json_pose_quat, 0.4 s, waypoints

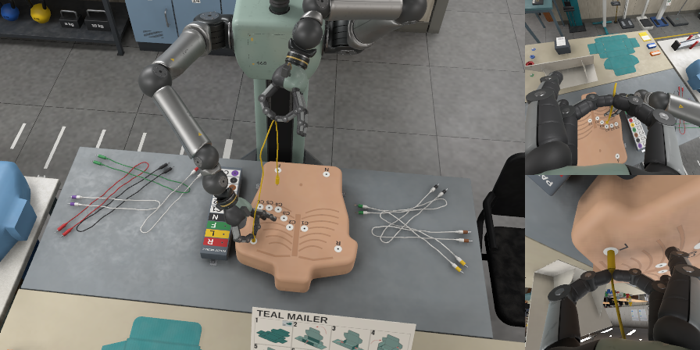R 700 -35 125, 27 49 -83, -87 49 1, 1, tips 0 -10 130, 23 81 144, 0 8 132, -23 82 143. L 608 25 568, 74 -30 -60, -36 -93 2, 0, tips 0 9 130, 23 -78 145, 0 -5 132, -23 -77 145. Base. Camera 1519 91 1571, -59 -7 -81, -9 100 -2
{"right": {"position": [0.700, -0.035, 0.125], "rotation": [0.250, -0.481, 0.827, 0.151], "gripper": 0.001, "thumb": [0.000, -0.010, 0.130], "index": [0.023, 0.081, 0.144], "middle": [0.000, 0.008, 0.132], "ring": [-0.023, 0.082, 0.143]}, "left": {"position": [0.608, 0.025, 0.568], "rotation": [0.091, 0.880, -0.162, 0.437], "gripper": 0.000, "thumb": [0.000, 0.009, 0.130], "index": [0.023, -0.078, 0.145], "middle": [0.000, -0.005, 0.132], "ring": [-0.023, -0.077, 0.145]}, "base": [0.000, 0.000, 0.000]}

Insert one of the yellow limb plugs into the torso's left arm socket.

{"right": {"position": [0.701, -0.035, 0.125], "gripper": 0.017, "thumb": [0.000, -0.017, 0.129], "index": [0.023, 0.101, 0.130], "middle": [0.000, 0.016, 0.130], "ring": [-0.023, 0.103, 0.129]}, "left": {"position": [0.609, 0.025, 0.568], "thumb": [0.000, 0.003, 0.126], "index": [0.023, -0.077, 0.145], "middle": [0.000, 0.006, 0.125]}}
